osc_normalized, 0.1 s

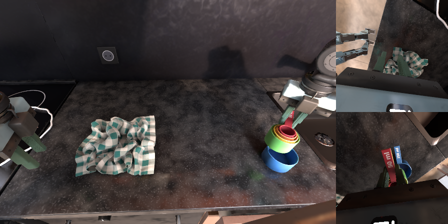R 397 -437 1031, 1 0 -100, -73 -69 0, 18. L 400 235 1071, 0 0 -100, 100 0 0, 32. Base. Head -12 44. Camera 162 -17 1379, 71 -15 -69, -21 -98 0

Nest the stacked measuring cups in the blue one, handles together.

[-0.048, -0.023, -0.006, 0.000, 0.000, 0.000, 0.84, 0.000, 0.000, 0.000, 0.000, 0.000, 0.000, 0.42, 0.000, 0.000, 0.000, 0.000, 0.000]
